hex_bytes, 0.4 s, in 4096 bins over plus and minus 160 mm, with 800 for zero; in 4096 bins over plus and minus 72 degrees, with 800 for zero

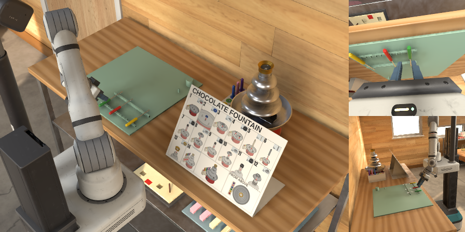R -343 1314 1529, 41 81 41, -69 -2 73, 26. Base. Camera 1384, -2 68 73, 100 3 0

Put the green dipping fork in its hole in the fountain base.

8748448357F58077D0C49800800800
